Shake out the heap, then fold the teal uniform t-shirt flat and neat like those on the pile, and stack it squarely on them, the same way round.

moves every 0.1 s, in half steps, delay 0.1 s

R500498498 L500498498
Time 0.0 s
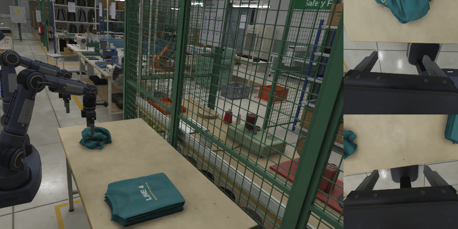C520 R395657586500600500544500410110e351574526 L334657660500600500544500410110e278571612

L503504506500506500500
L508512519500512500500
L516522536500522500500
L524532552500532500496
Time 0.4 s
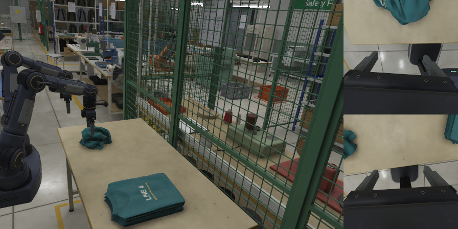C520 R395657586500600500544500410110e351574526 L336660664500600499535500406110e282572616

L527538561502536500500
L527538561502536500495
L527536561502536500500
L527538563502538500500
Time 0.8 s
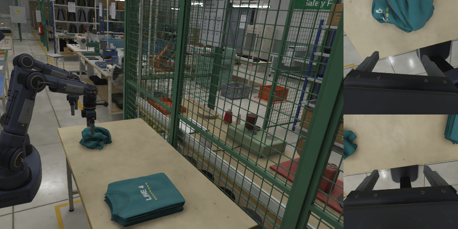C520 R395657586500600500544500410110e351574526 L343668678499600500508500400105e293577628

R498500496 L527538561502538498500
L527538561500538498497
L527536561502536500500
L527536561502536500500
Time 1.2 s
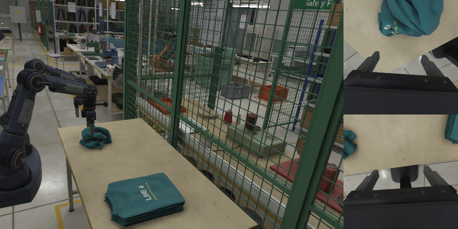C520 R395657586500600500544500410110e351574526 L349677693500600500479500402102e302587639

R500498496 L527536561502536500500
L527538561502536500500
L525534558502534500500
L524530552502532500497
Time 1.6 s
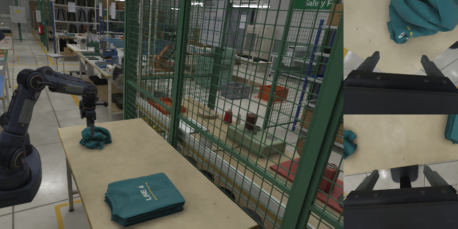C520 R395657586500600500544500410110e351574526 L356686707500600500453500412102e309600650

L519524542502526500500
L513518531502518498500
L508510517500510498500
hold
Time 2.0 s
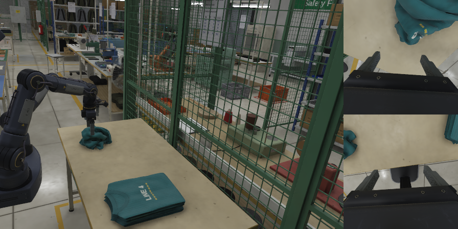C520 R395657586500600500544500410110e351574526 L359690714500600500440500420099e313609654

hold
L500496496502500500500
hold
hold
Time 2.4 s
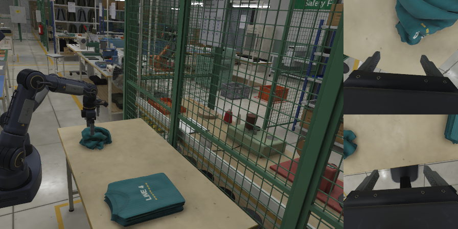C520 R395657586500600500544500410110e351574526 L359690714500600500440500420099e313609654

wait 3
L498496496
L498494496
hold
L500498496
hold
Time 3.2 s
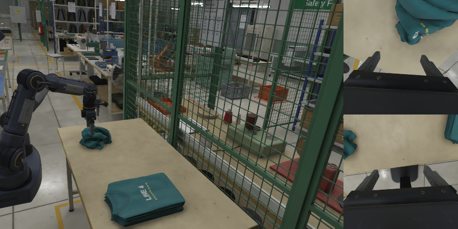C520 R395657586500600500544500410110e351574526 L359690714500600500440500420099e313608654

L500498496500498500497
L504498496500494500500
L508502495500486500500
L509510493500476500500
L513516491500470500486
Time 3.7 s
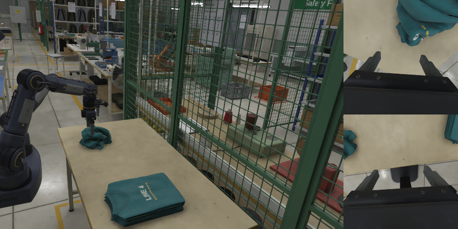C520 R395657586500600500544500410110e351574526 L360691714500600500446500416096e314609654

L513522489500468500500
L511526489500470500493
L511532487500470500500
L511536487500468500495
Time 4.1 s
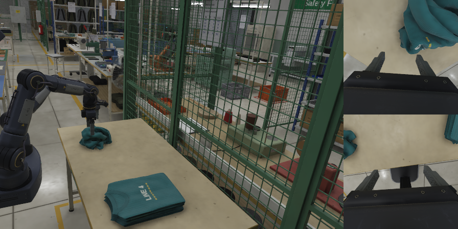C520 R395657586500600500544500410110e351574526 L363697712500600500468500405075e317611654

L511540487502468500500
L508544485502468500500
L506546485500472500500
L505546487500476500500
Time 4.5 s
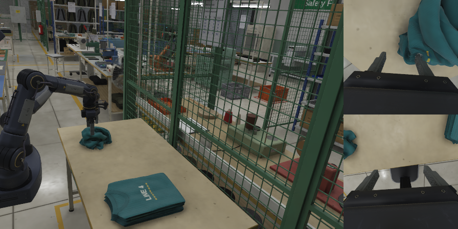C520 R395657586500600500544500410110e351574526 L365706709500600500492500400070e320614654

L503542490500480500500
L503530492500486500497
L501514494500492500497
L500502496502498500497
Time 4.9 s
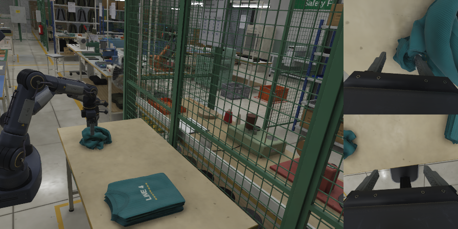C520 R395657586500600500544500410110e351574526 L366715707500600500505500400070e323617655

hold
hold
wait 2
L500500498500500500500
L500504498
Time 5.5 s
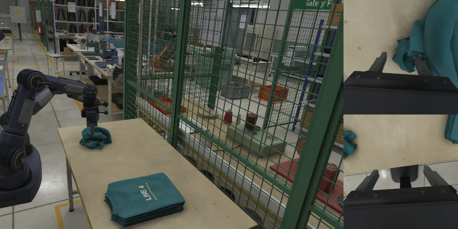C520 R395657586500600500544500410110e351574526 L366715707500600500505500400067e322617655

L500508498
L500510498
L498510498
L498512498
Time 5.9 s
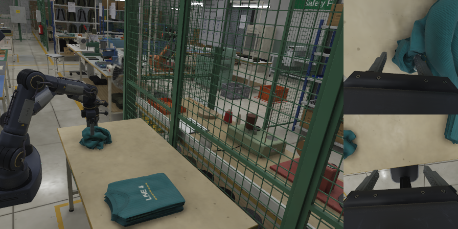C520 R395657586500600500544500410110e351574526 L366717707500600500505500400067e323618655

L500512498
L500514498
L500498498500500500500
L498494498
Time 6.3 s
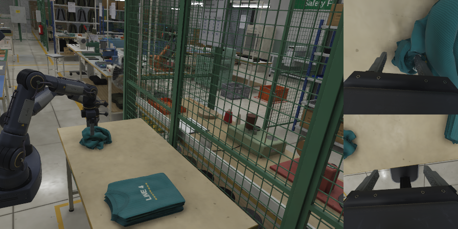C520 R395657586500600500544500410110e351574526 L366718707500600499505499400067e323619656

hold
hold
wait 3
L498502498502500500490
hold
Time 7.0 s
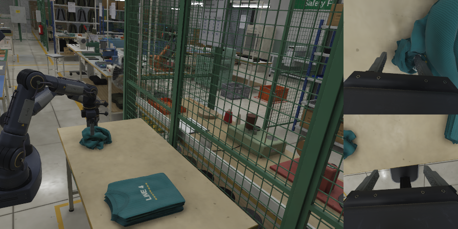C520 R395657586500600500544500410110e351574526 L366717707500600499505499400067e323619656

hold
hold
hold
hold
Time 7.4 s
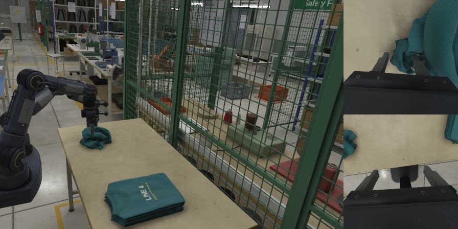C520 R395657586500600500544500410110e351574526 L366717707500600499505499400057e323619656

L498502498502500502488
hold
L498502500500500500490
L498502500500500500490
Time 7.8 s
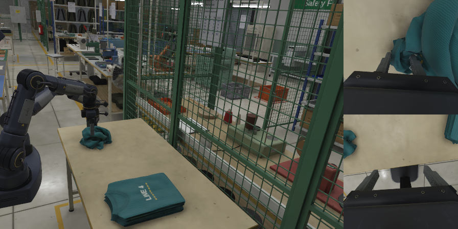C520 R395657586500600500544500410110e351574526 L366717707500600500505500400039e323619656

L498502498502500500497
hold
L498502498
hold
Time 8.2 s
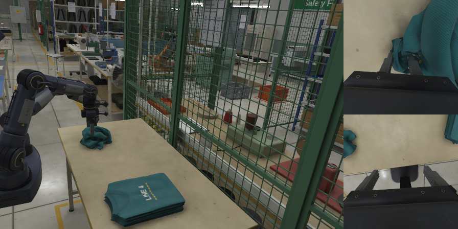C520 R395657586500600500544500410110e351574526 L366717707500600500505500400035e323619656

hold
hold
L498502498500498502490
hold
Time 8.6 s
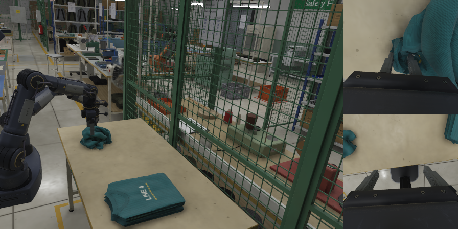C520 R395657586500600500544500410110e351574526 L366718707500600500505500400024e323619656

L500502500500500500497
hold
L498502498502500500490
hold
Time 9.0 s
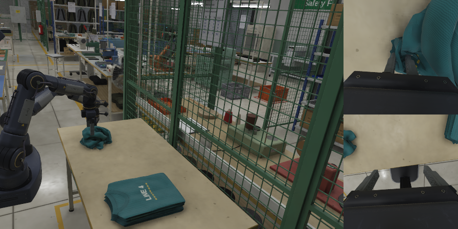C520 R395657586500600500544500410110e351574526 L366718707500600500505500400014e323619656

L498502498502500500496
hold
L500502498500500500494
L500502498500500500494
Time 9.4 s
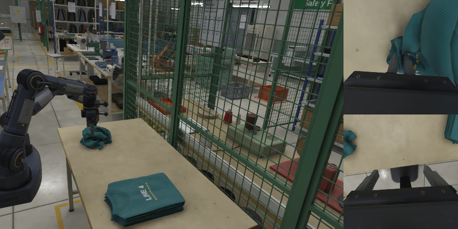C520 R395657586500600500544500410110e351574526 L366718707500600500505500400009e323619656

L498504498500500500495
L498502498500498502495
L498502498500498502495
hold
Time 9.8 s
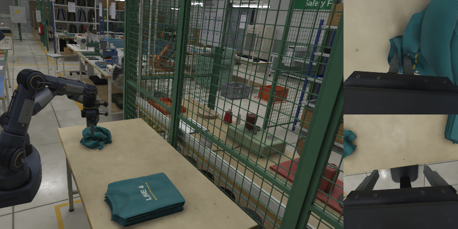C520 R395657586500600500544500410110e351574526 L366718707500600500505500400008e323619656

hold
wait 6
R503498492502496498500 L500480496502500498500
R506496483504492496500 L501452492
R507492473504488496500 L502420484500500496500
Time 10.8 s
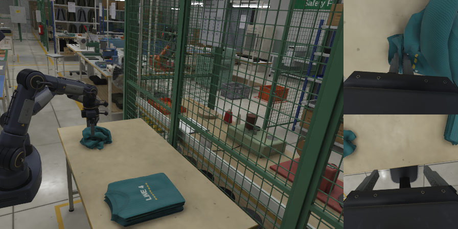C520 R396657585501600501546500411110e351573524 L366714707501600500505500400008e322615654

R511488469505484493500 L506396479499500494500
R512488466505482491500 L506390479501500494500
R513488468505482491500 L506390477499500494500
R513488470505482493500 L506392477499500494500
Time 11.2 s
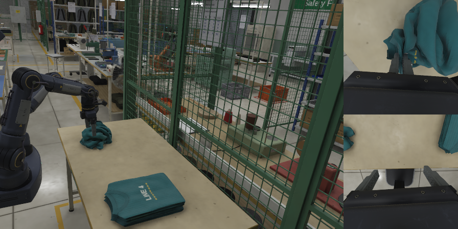C520 R398654579507600505558500418110e351570515 L368691703506600501505500400008e316601648

R513486470505482493500 L506390477499500494500
R513486470507482491500 L507390475501500492500
R513486470509480491500 L507392473501500490500
R515482472513478492500 L507390471500500484500
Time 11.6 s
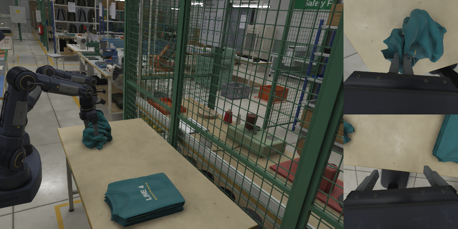C520 R401652573511599512569501428110e351568506 L369667698512599501505501400008e310591641

R515480474515476492500 L509392471500500478500
R515480474517476490500 L509394469501500476500
R515480474519476490500 L511392469501500474500
R513478472519476492500 L510392467501500474500
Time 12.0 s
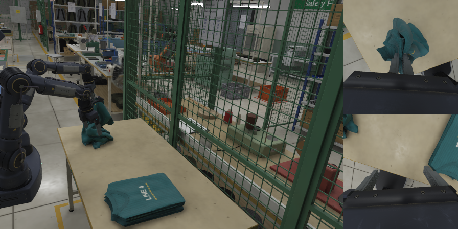C520 R405648567515595527581504442110e351567492 L371643692529596502505501400008e300582633

R513476474519476492500 L510392465501500474500
R513474474519476490500 L508392463501500474500
R511472475517476490500 L508392463501500474500
R511472477517476492500 L508390463501500474500
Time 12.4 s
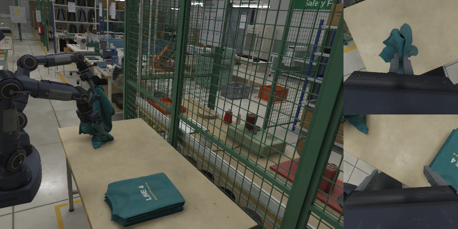C520 R408642562515589542591504459110e350568480 L373620684547588503506501400008e292576626

R512474479519476492500 L510390463501502474500
R510472479519476490500 L510390461501502474500
R508470481517476490500 L508394461501500476500
R506470483517476492500 L508392461501500474500
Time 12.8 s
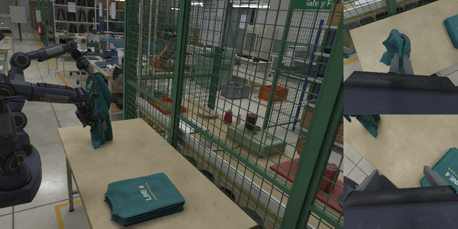C520 R410636558511582556597502477110e348569473 L375596676563578504505501400008e286573620

R504472485519474492500 L510390461501500474500
R503472488522474496500 L510388463501500472500
R501472490524476501500 L510392463501500470500
R499470492525476503500 L510388461502500468500
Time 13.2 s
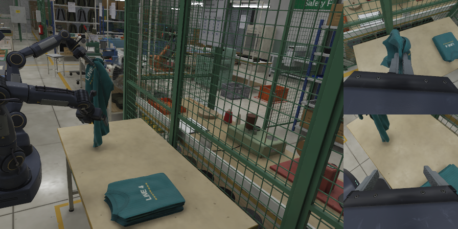C520 R411630555501571570600502496110e348570471 L378572668578563504505500400008e283572616

R499468492524476501500 L508392461502500468500
R499466492526476501500 L509388459502500468500
R497466492526476501500 L510390461502500468500
R497470494522478502500 L508400463501500470500
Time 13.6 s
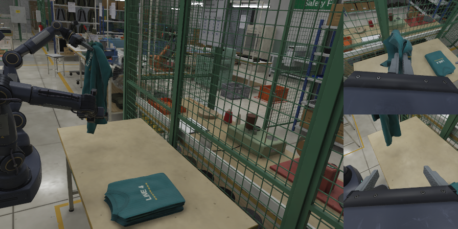C520 R411623554487556582599501515110e350570474 L380548659590543505506501400008e281571614

R497472494520480502500 L506410467501500474500
R496476496516484502500 L505428473502500480500
R496484496512488501500 L504450479500502484500
L499474488
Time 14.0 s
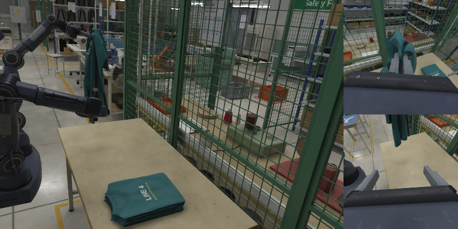C520 R411618553476546586596500527110e354570477 L382533654596528505505501400008e282571615

L498490496
R498498500
hold
R498498498
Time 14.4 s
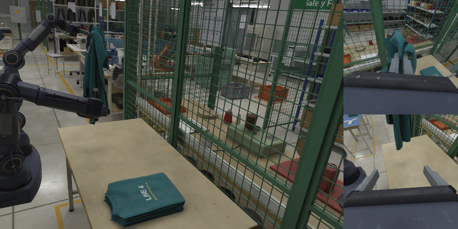C520 R411618553476545586596499528110e354570477 L382532653596527505505500400008e283571615

L496498498500498498500
R496498496
hold
R496498498
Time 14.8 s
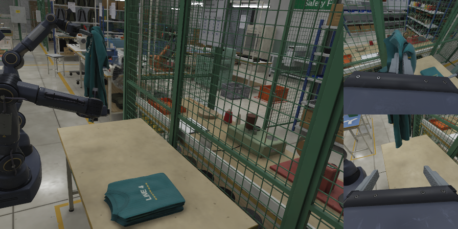C520 R411617553476545586596499528110e354570477 L382532653596526506506501400008e282571614

hold
hold
R498500498
hold
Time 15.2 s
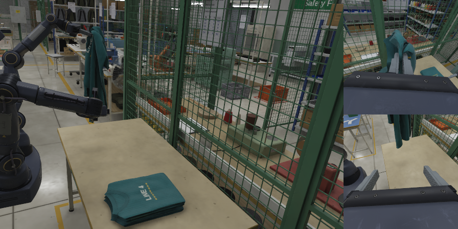C520 R411618553476545586596499528110e354570477 L382532653596527506506500400008e282571614

hold
hold
hold
hold
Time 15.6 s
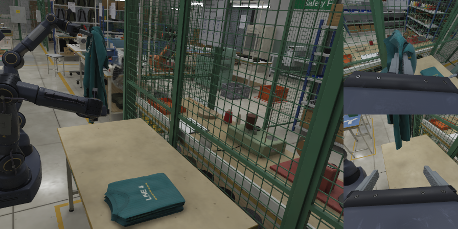C520 R411618553476545586596499528110e354570477 L382532653596527506506500400008e282571614

hold
hold
hold
hold
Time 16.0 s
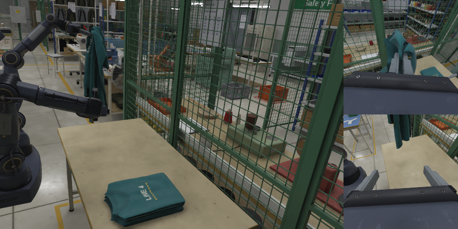C520 R411618553476545586596500528110e354570477 L382532653596527506506500400008e282571614

hold
hold
hold
hold
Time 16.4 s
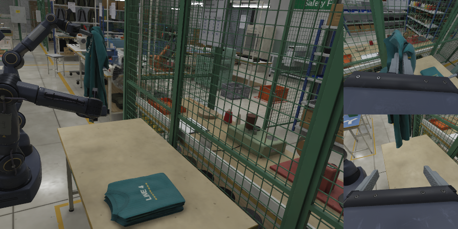C520 R411618553476545586596499528110e354570477 L382532653596527506506500400008e282571614

hold
hold
hold
hold
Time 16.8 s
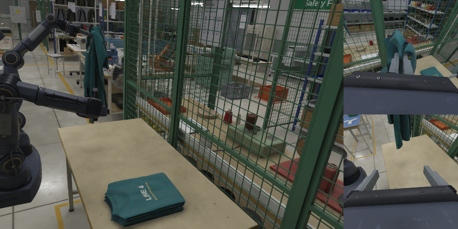C520 R411618553476545586596499528110e354570477 L382532653596527506506500400008e282571614

hold
hold
hold
hold
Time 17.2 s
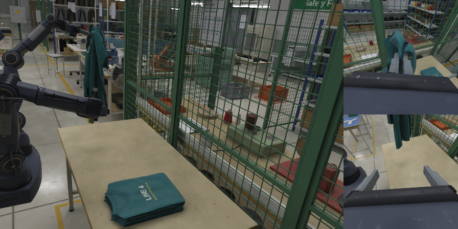C520 R411618553476545586596499528110e354570477 L382532653596527506506500400008e282571614

hold
hold
L500542496
L498588496
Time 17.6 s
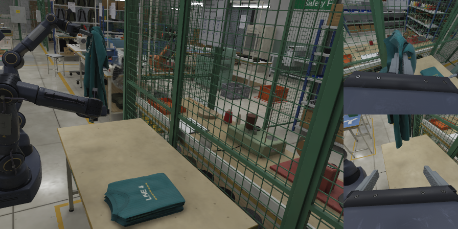C520 R411618553476545586596500528110e354570477 L382536653596527505505501400008e279571612

L494606499
L494594501
L498554500
L498500498
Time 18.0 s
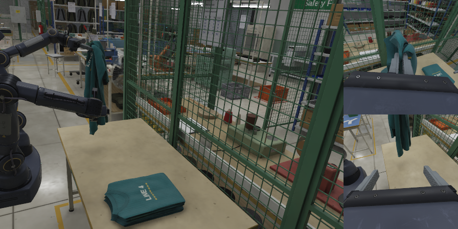C520 R411618553476545586596500528110e354570477 L382554654596526506506500400008e269570605

L498444496
L500404496
L500390496
L498412498
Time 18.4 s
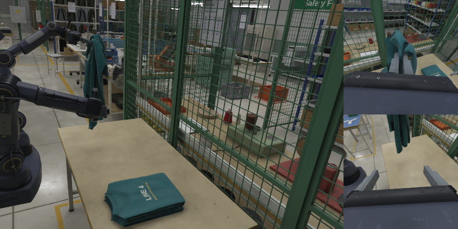C520 R411618553476545586596499528110e354570477 L382538653596527505505501400008e278571612

L496452498
L496504498
L498560496
L496594498
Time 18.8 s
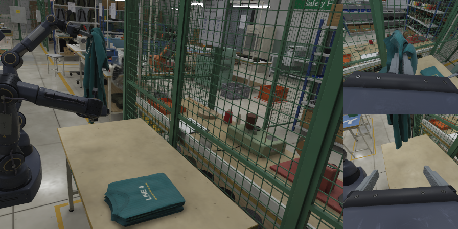C520 R411618553476545586596499528110e354570477 L382538653596527505505501400008e277570611

L496606500
L496580500
L496534498
L496476498
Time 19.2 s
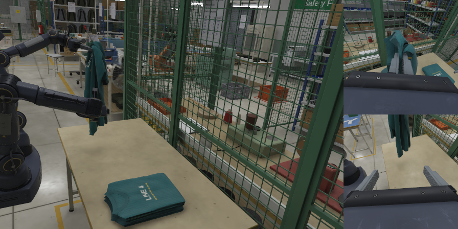C520 R411618553476545586596500528110e354570477 L382555653596526506506501400008e269570604

L498424498
L500396496
L500392496
L498426498
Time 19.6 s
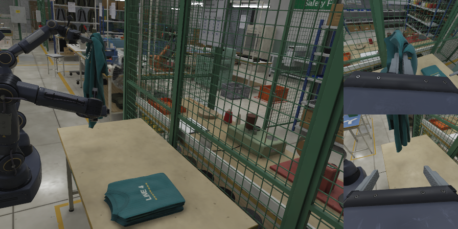C520 R411618553476545586596499528110e354570477 L382536653596527505505501400008e279571613

L498472500
L496528498
L496578496
L494600499
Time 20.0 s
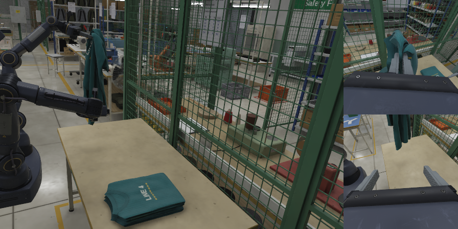C520 R411618553476545586596499528110e354570477 L382541653596526505506501400008e275570610

L496600500
L498560500
L498512498
L498454496
